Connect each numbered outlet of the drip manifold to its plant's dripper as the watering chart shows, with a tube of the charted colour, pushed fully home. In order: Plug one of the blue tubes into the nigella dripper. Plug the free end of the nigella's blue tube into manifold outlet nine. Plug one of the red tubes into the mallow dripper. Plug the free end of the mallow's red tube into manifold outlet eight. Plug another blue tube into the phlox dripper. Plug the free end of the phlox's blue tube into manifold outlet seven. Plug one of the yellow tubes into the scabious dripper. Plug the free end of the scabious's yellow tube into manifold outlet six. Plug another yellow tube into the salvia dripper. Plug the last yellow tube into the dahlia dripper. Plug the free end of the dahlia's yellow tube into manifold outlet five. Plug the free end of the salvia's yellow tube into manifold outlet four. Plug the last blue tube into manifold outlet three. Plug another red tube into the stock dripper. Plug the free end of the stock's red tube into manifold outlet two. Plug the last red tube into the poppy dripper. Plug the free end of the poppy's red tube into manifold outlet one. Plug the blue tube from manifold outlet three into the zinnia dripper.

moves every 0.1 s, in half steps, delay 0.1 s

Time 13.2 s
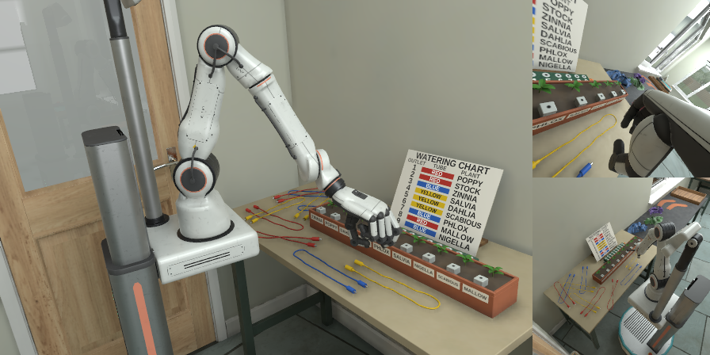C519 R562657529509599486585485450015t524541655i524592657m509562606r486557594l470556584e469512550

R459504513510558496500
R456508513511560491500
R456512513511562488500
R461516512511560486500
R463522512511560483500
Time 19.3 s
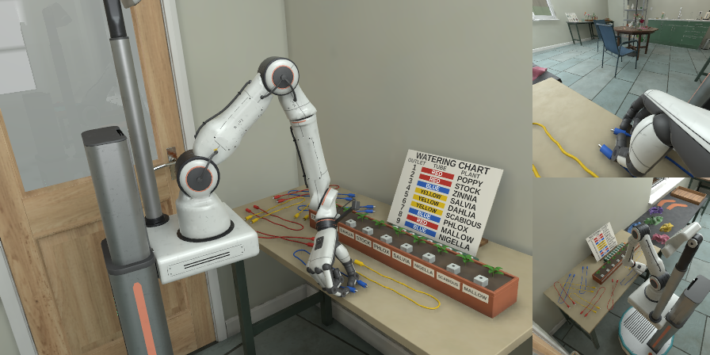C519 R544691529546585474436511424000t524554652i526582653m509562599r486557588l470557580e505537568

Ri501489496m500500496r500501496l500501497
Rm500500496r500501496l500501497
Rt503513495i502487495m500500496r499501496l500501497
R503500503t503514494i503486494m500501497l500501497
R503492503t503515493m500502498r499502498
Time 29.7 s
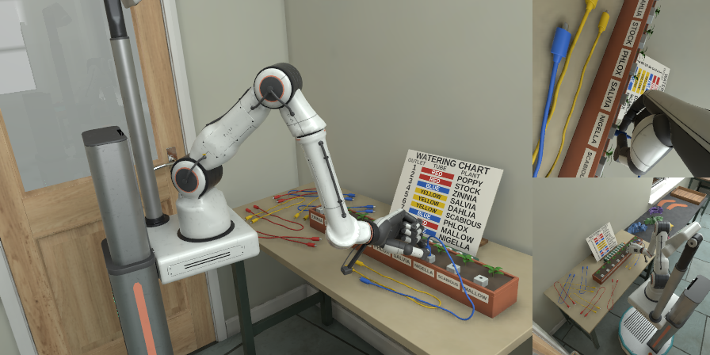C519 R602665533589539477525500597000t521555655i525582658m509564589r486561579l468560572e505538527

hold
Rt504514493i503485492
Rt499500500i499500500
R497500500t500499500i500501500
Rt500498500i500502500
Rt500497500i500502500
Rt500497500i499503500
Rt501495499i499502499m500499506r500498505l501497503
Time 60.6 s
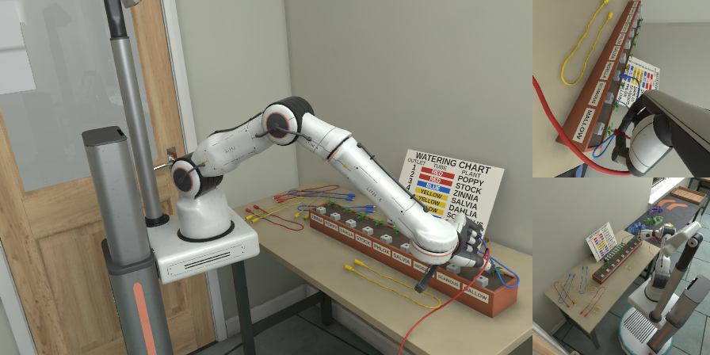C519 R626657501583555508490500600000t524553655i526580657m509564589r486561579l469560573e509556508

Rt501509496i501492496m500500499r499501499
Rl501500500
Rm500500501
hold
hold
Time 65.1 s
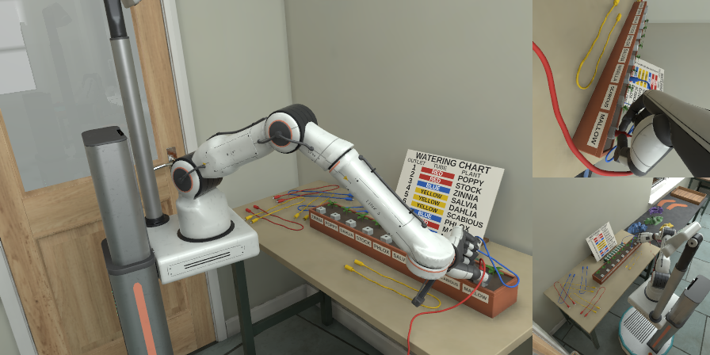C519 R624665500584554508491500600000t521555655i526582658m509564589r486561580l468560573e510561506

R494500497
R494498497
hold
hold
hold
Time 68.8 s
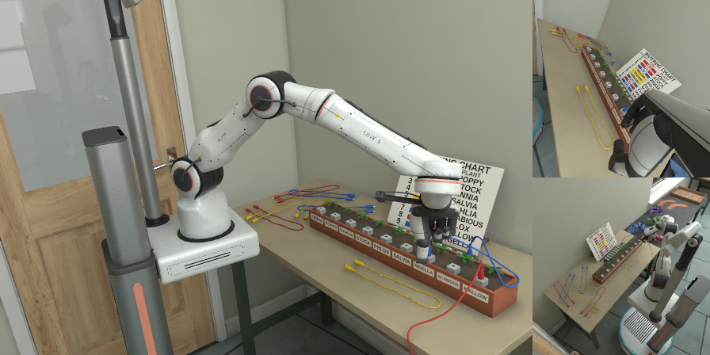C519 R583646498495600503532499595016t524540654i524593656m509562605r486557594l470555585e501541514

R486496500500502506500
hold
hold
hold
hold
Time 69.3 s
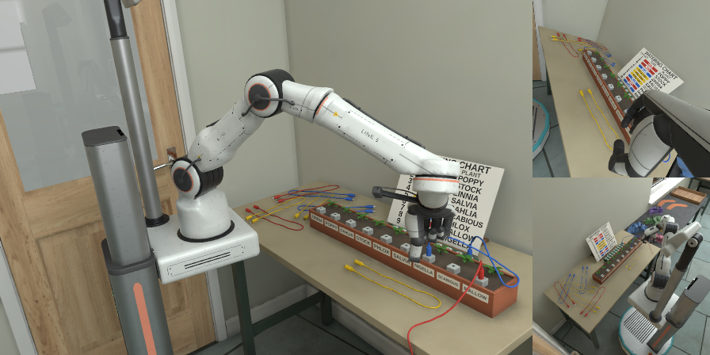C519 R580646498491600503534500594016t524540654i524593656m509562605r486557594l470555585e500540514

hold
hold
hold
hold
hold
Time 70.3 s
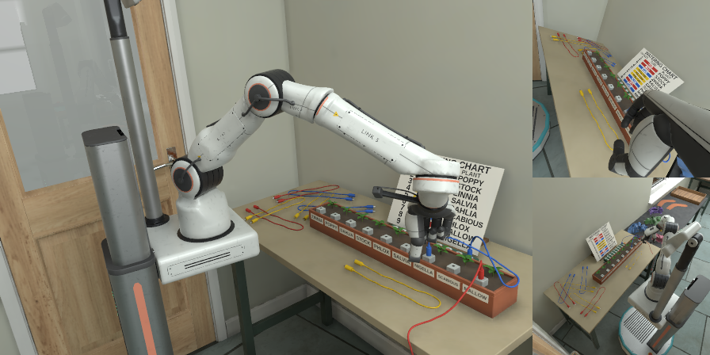C519 R580646498491600503534500594016t524540654i524593656m509562605r486557594l470555585e500540514

R477500481500498497500
R455504460500496492500
R437506439500494483500
R425508428500492477500
R420518425500490472500
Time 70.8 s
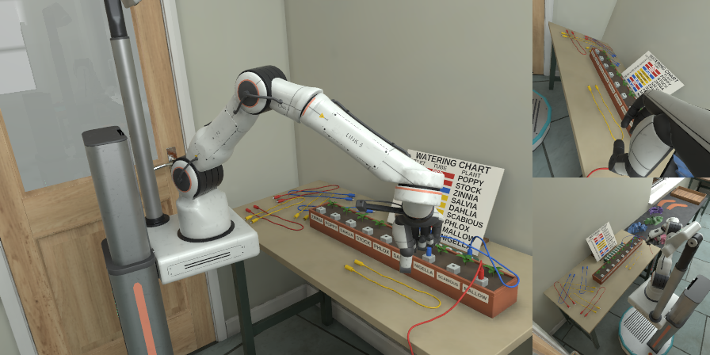C519 R572647490498600503531498595016t524540654i524593656m509562605r486557594l470555585e495537511

R420532425498488468500
R430556435498486462500
R444580449498484459500
R461602468497486460500
R476612482495486459500
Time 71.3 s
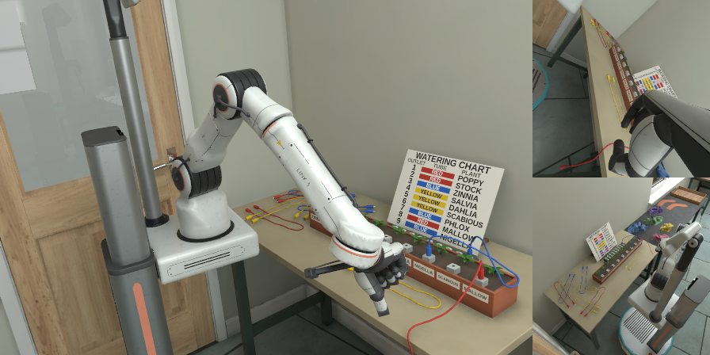C519 R554662470535594504516490598016t524540654i524593656m509562605r486557594l470555585e483537499

R484616490494486458500
R487616493494486458500
R486618495492488459500
R486618495492488459500
R487618493492490462500
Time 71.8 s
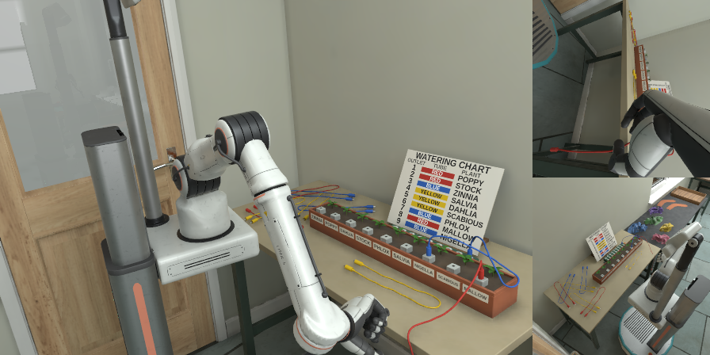C519 R552690467565576506501491600016t524540654i524593656m509562605r486557594l470555585e483557482

R490614493492492468500
R489604495492494473500
R491590494494498480500
R493572496494500486500
R496554499494500492500
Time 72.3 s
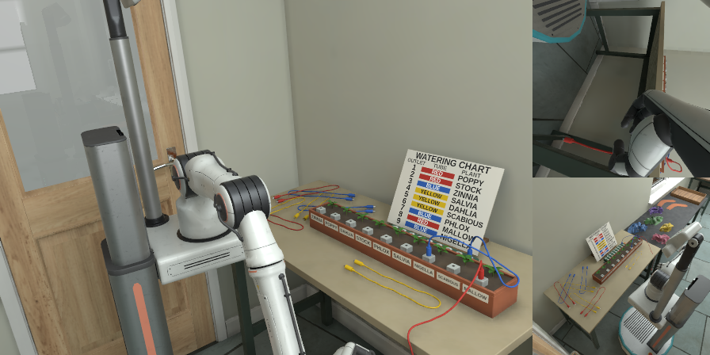C519 R550719465584554509491497600016t524540654i524593656m509562605r486557594l470555585e481590471

R499530499
R500510500
R500500500
hold
hold
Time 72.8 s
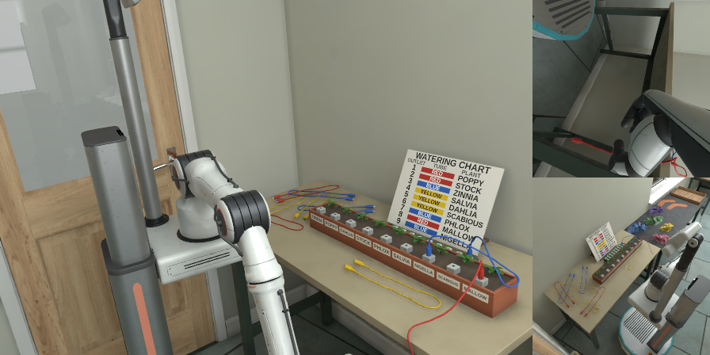C519 R549726465586550508491500600016t524540654i524593656m509562605r486557594l470555585e480598470

hold
hold
R500500503
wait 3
R494474509501498499500
R490444516
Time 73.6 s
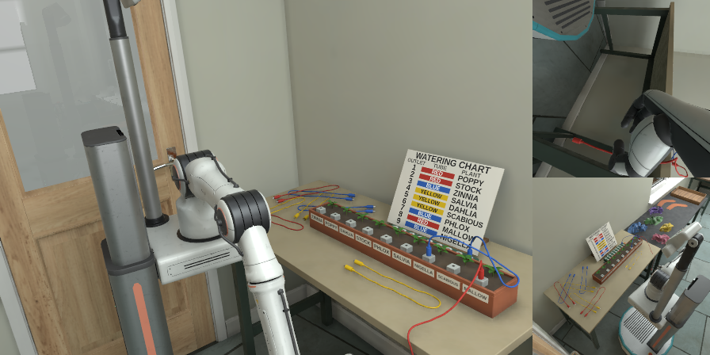C519 R549726465586551508491500600016t524540654i524593656m509562605r486557594l470555585e480598470

R485422521
R481408526501500499500
R479400527501498496500
R479398530
R479394530501498496500
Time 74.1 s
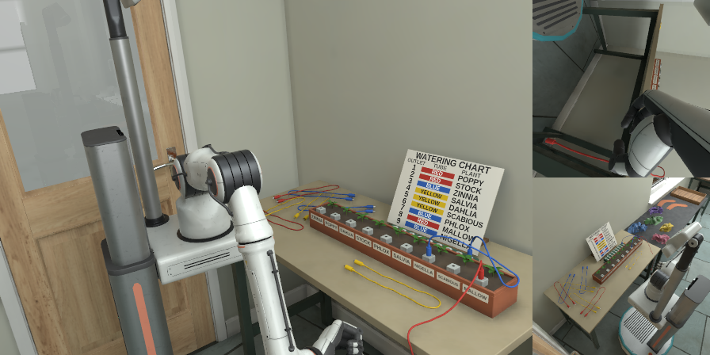C519 R545703471587549508491500600016t524540654i524593656m509562605r486557594l470555585e478575472

R479392530503498494500
R479396530503498494500
R479396530501498496500
R479396530500498494500
R479392530
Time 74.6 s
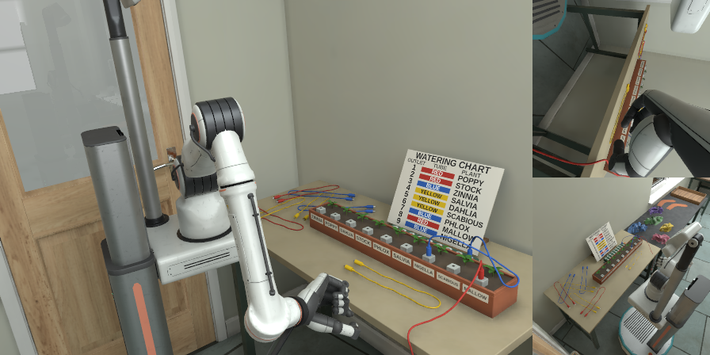C519 R539674479588547507491501600016t524540654i524593656m509562605r486557594l470555585e471549482

R479394530501498496500
R479396530501498496500
R482408527501498496500
R483422523501498496500
R492454514
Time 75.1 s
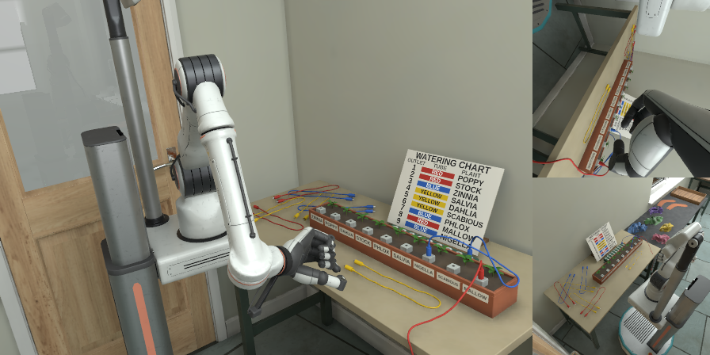C519 R534647487589545507492502600016t524540654i524593656m509562605r486557594l470555585e462527499

R497486506
hold
hold
B500499500
R501498501 B501492500
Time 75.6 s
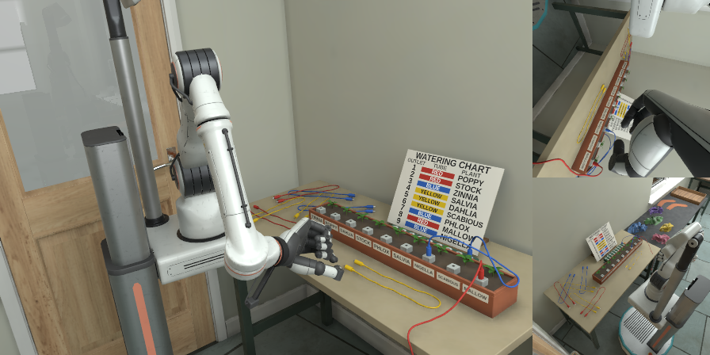C519 R533643488590544508491501600016t524540654i524593656m509562605r486557594l470555585e460524503

B503478500
B505463500
B507452500
B508447500
B508445500
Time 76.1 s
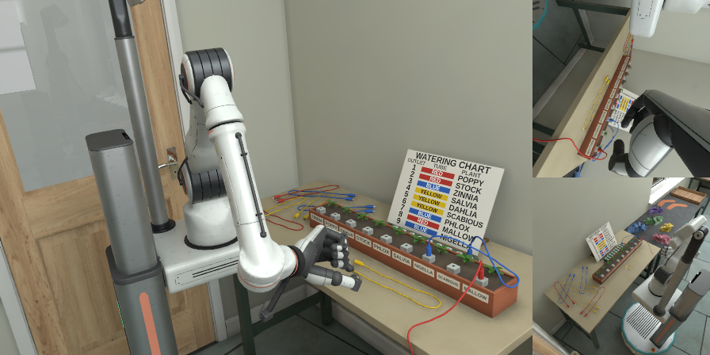C519 R542643474590543508491501600016t524540654i524593656m509562605r486557594l470555585e468524491

B507452500
B505462500
B503475500
hold
hold
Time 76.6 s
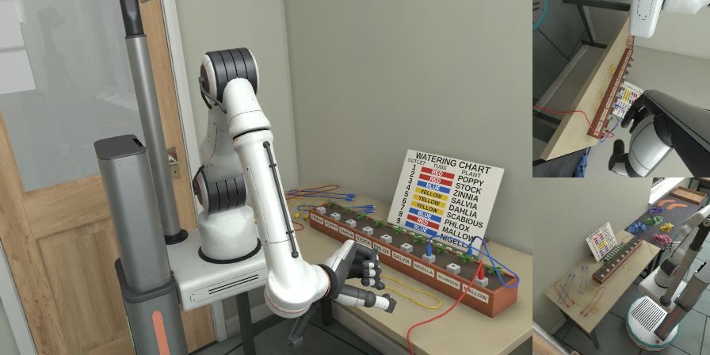C519 R554643456590544508490501600016t524540654i524593656m509562605r486557594l470555585e481524471

hold
hold
hold
hold
hold
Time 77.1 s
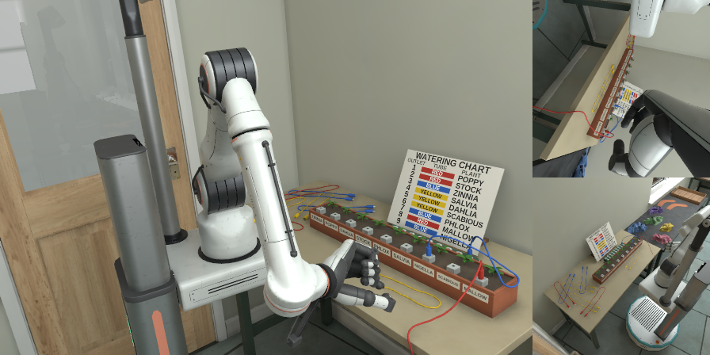C519 R554643456590543508491501600016t524540654i524593656m509562605r486557594l470555585e481524471

R503526506
R507558507
R510582507
R510594510501500501500
R512604511501500501500
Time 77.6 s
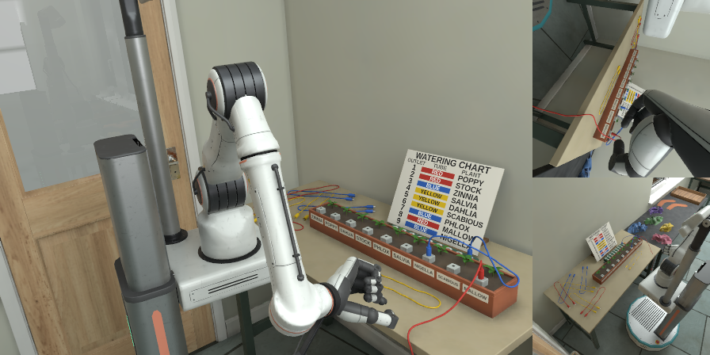C519 R556657457590543508490501600016t524540654i524593656m509562605r486557594l470555585e485530464

R512606511
R512610511
R510608510
R512610511500500503500
R512608511
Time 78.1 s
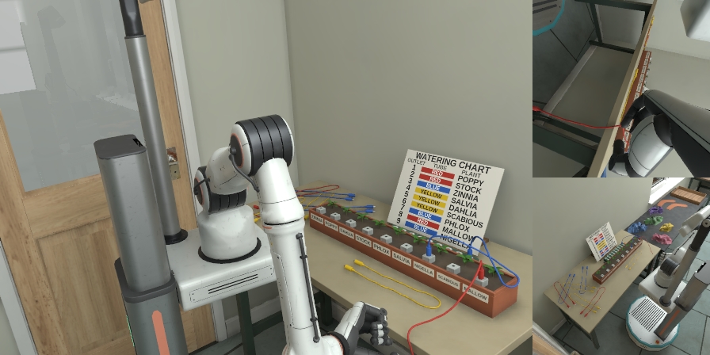C519 R559687460590542510490500599016t524540654i524593656m509562605r486557594l470555585e495554448

R512610511499502501500
R512606511
R512606511
R512610511
R510608510
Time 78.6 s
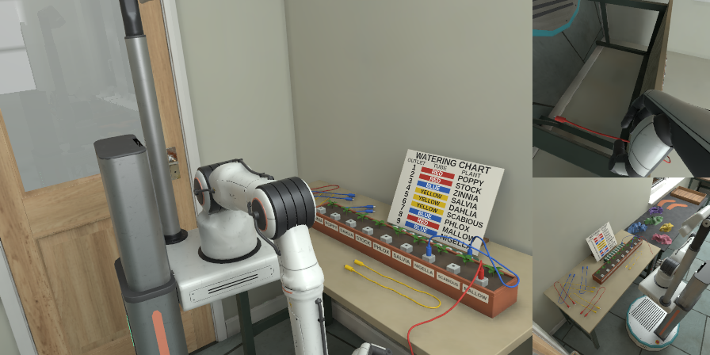C519 R563718462590542510490499599016t524540654i524593656m509562605r486557594l470555585e502582440

R510604510497502503500
R510594510
R509586508
R507568507496504501500
R506550506
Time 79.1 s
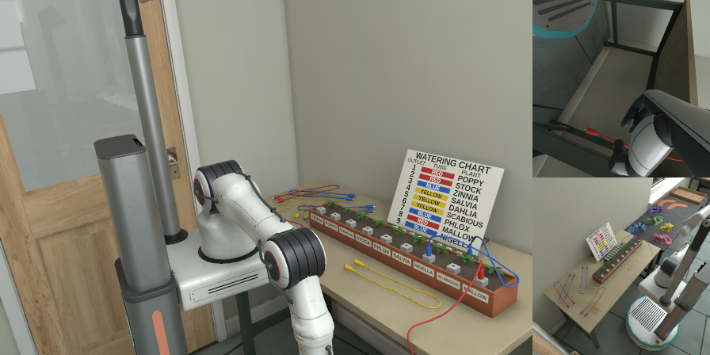C519 R566744464590542509490500600016t524540654i524593656m509562605r486557594l470555585e505609441

R501528504
R500510500
hold
hold
hold
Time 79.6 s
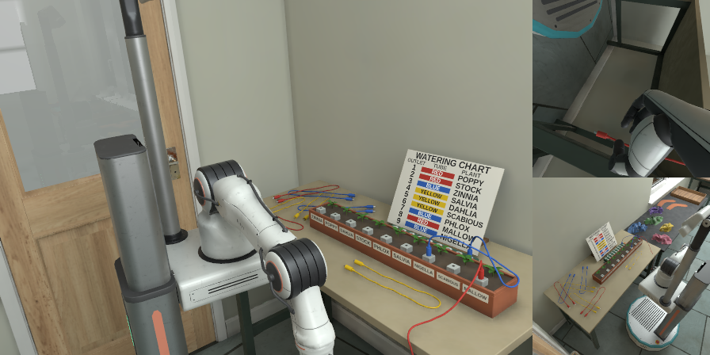C519 R566750465590543507491501600016t524540654i524593656m509562605r486557594l470555585e505616443

R513518501501490493500
R527536501501480484500
R531540502503478483500
R531536502503480483500
R524528504501488487500
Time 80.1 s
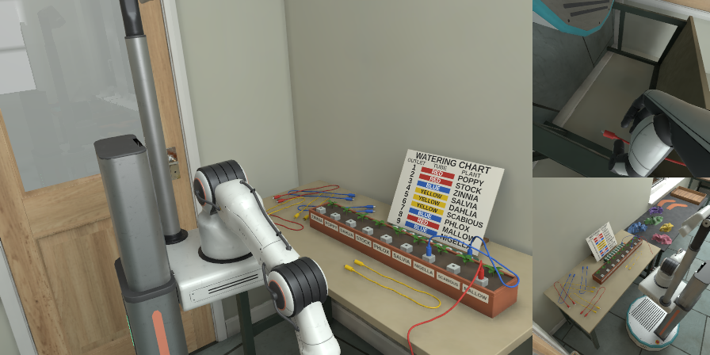C519 R572756465592533521478501597016t524540654i524593656m509562605r486557594l470555585e505629448

R519518507500496494500
R517510505
R517508505
R510506504
hold
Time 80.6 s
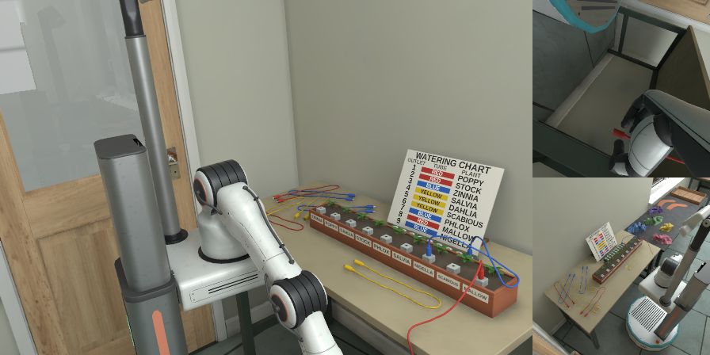C519 R577760467592529525473501596016t524540654i524593656m509562605r486557594l470555585e505641454

hold
Ri500498500
R500498500t500503500i500495500
Rt500504500
Ri501495500
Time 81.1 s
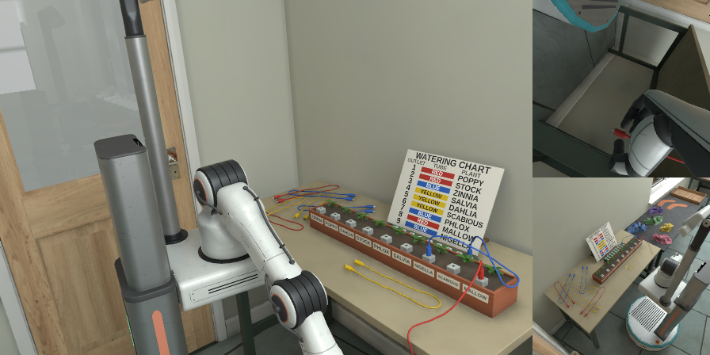C519 R577760467592529524474502597012t524542654i525590657m509562605r486557594l470555585e505642455

Rt500503500i501495500
Ri501495500
Rt500503500i500495500
Rt500503500i500495500
Rt500504500i500495500
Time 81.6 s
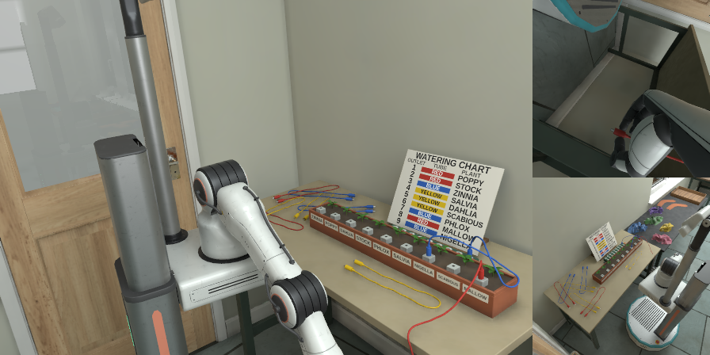C519 R577760467592529524474502597004t524547654i526583657m509562605r486557594l470555585e505642455

Rt500504500i501495500
Rt500500499i500498499
Rt501506497i501493496m500500498r500500497l500500498
Rt501511495i502489493m500499495r500500496l501500496
Rt502514494i503487492r500500496l501501496
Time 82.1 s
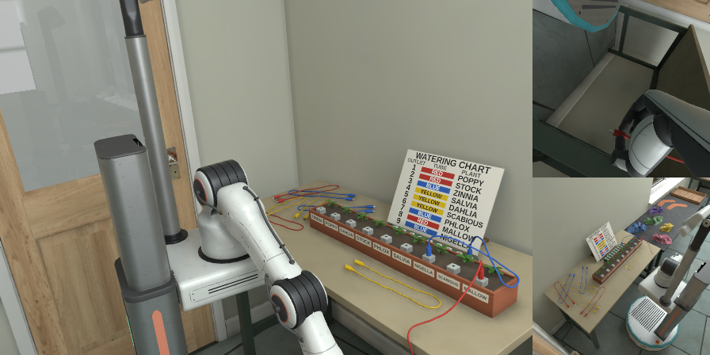C519 R577760467592529524474502597000t524549654i526579657m509562604r486557592l470555584e505642455

Rm500500495r500500496l501501496
Rt502514494i502486493m500500495r500500496l501501496
Ri502486493m500500496r500501496
Rm500500496r500501496l500501497
Rm500500496r500501496l500501497
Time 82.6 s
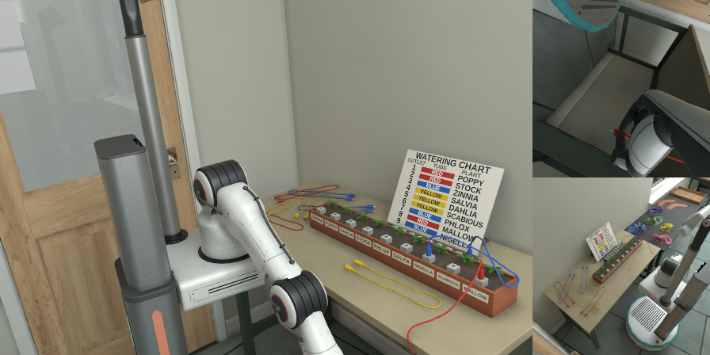C519 R577760467592529525474502597000t524550654i526578656m509561596r486557586l470557578e505642455

Rm500500496r499501496l500501497
Rm500501497r499501497l500501497
R489492497t503517493i503484491m500502498r499502498
R470480488t503517492i503483490m500502498r500502498l500501498
R457472481t503518492i500482490m500502498
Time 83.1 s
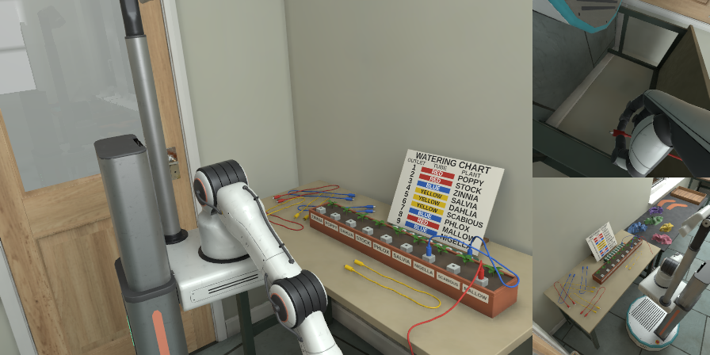C519 R576759466592529524474502597000t524551654i533578657m509563590r486559581l469559573e505641454

R453470480r500502499
R463452486
R483420497i504482489
R496400504
R497394506
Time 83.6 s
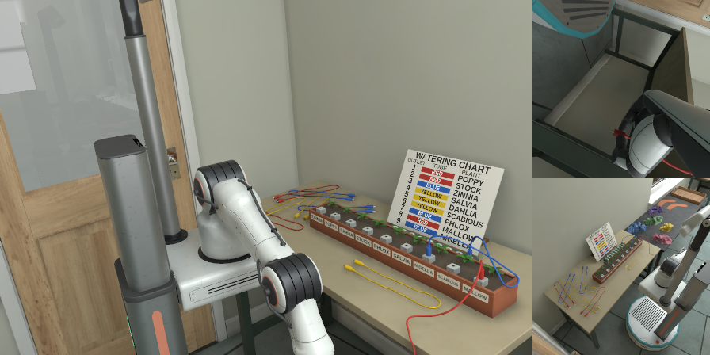C519 R567745463593530523475502597000t524551654i526578657m509564589r486561579l469559572e503625444

R497390506
R500390506
R500390506
R499394507
R497390506
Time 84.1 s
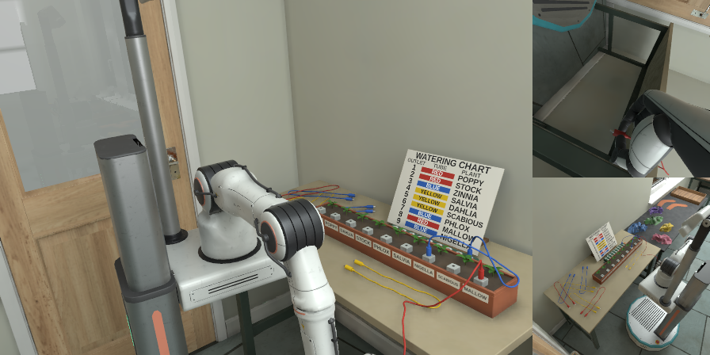C519 R566716464592531523475502597000t524551654i526578657m509564589r486561579l469559572e505594440

R499392507
R500390506
R499390507
R497392506
R497394506
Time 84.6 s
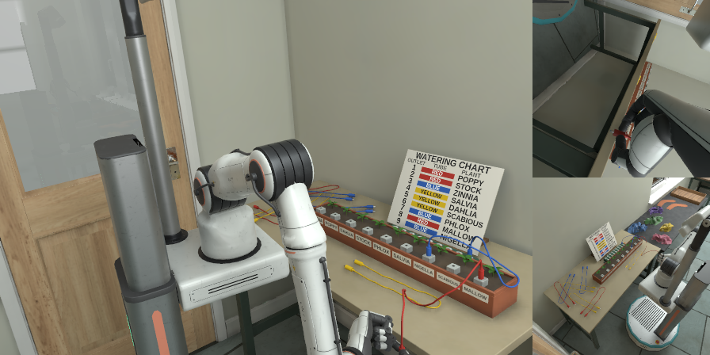C519 R566686465592531523475502597000t524551654i526578657m509564589r486561579l469559572e502565445

R510394510503502497500
R530394521504512496500
R544394529504518496500
R553390532506522494500
R554392533507526496500
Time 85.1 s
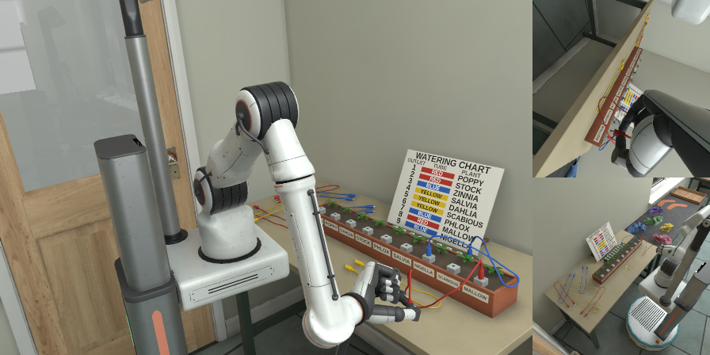C519 R573658469594530514486501599000t524551654i526578657m509564589r486561579l469559572e498540460

R556396534508528494500
R561396540507530493500
R567400546507532493500
R573406548508534494500
R577412550510536493500
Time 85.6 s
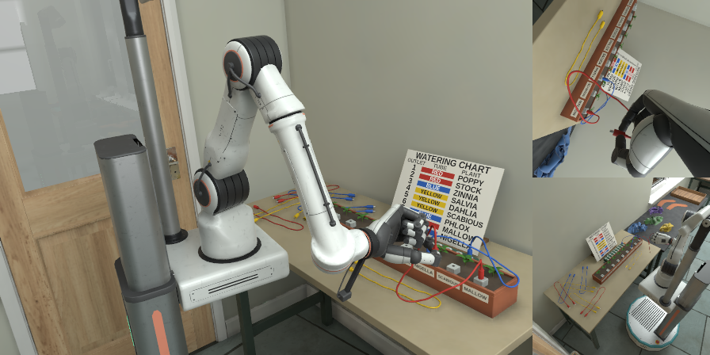C519 R590630477595528487515495599000t524551654i526578657m509564589r486561579l469559572e492520486

R579416551510534493500
R582418557510534493500
R584424562510536496500
R580436567511534497500
R576446571511532497500
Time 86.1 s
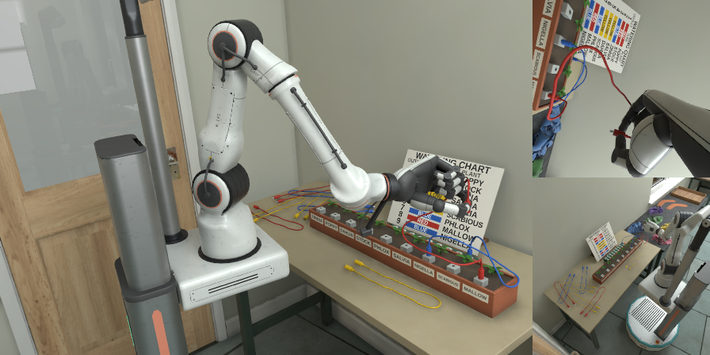C519 R613609490586529457548486587000t524551654i526578657m509564589r486561579l469559572e483511509

R569464572510528498500
R563476575510526501500
R556494580511524503500
R549506581511522503500
R542520583511522505500
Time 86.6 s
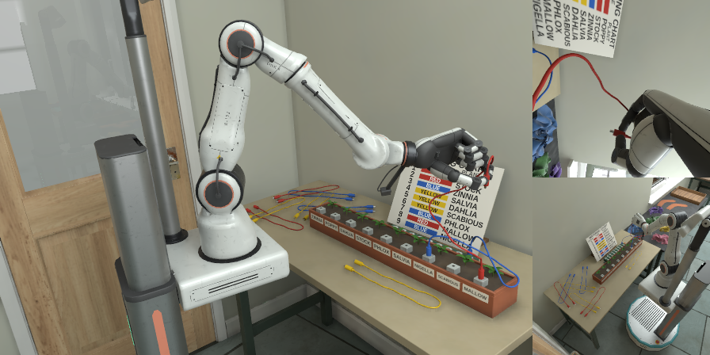C519 R630604508571536439569479569000t524551654i526578657m509564589r486561579l469559572e486511519

R535530581510522507500
R528542583509524508500
R521554582510526510500
R514566580510526513500
R506580581512528514500
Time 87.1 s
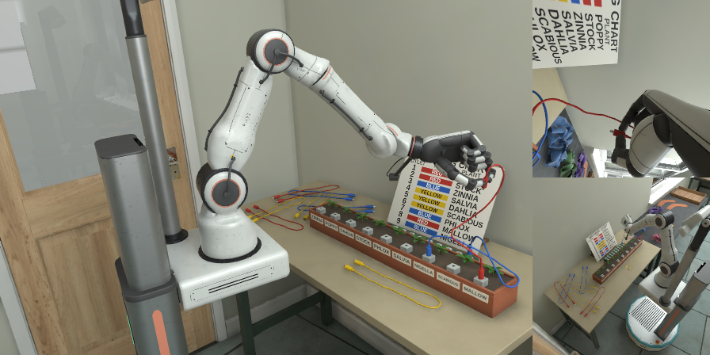C519 R638616529551548429585480548000t524551654i526578657m509564589r486561579l469559572e502518530

R496590576510530515500
R490600568510530515500
R487604560510528515500
R488608550510526515500
R488608541509524514500
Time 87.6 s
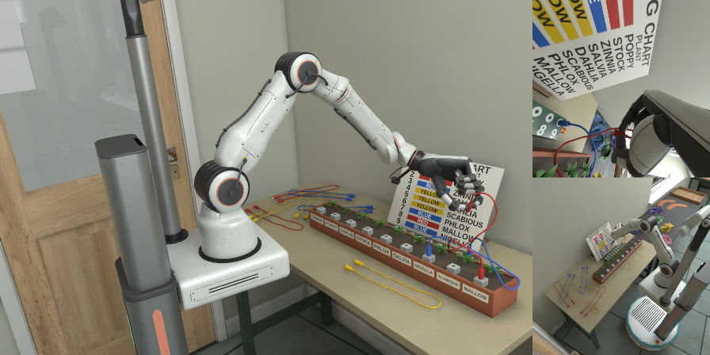C519 R635643547522561424597490520000t524551654i526578657m509564589r486561579l469559572e518534548

R491600527506520511500
R493590519506516511500
R496572510506512508500
R496552504504508504500
R496526501
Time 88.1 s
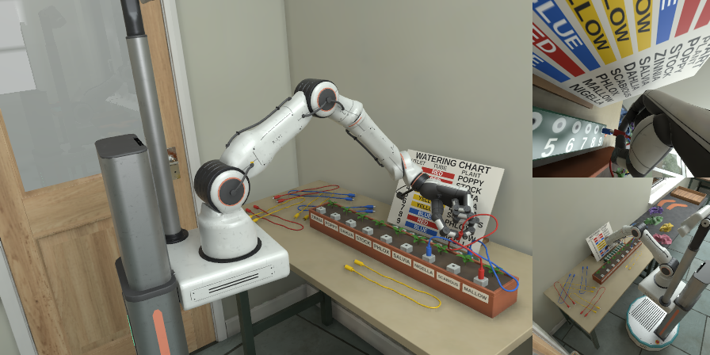C519 R632667553503566425600500504000t524551654i526578657m509564589r486561579l469559572e530553558

R497508500
hold
hold
hold
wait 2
R499498496
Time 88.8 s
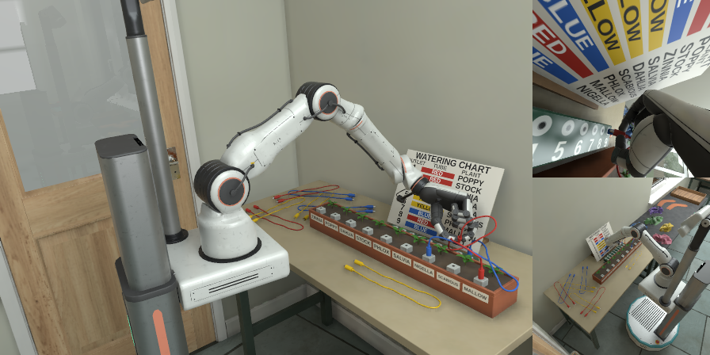C519 R632671553502566425600500502000t524551654i526578657m509564589r486561579l469559572e531555558

hold
hold
hold
R500506494t503517492i504483490
R498516490t502513494i503486492
R500520489t502511496i503488494
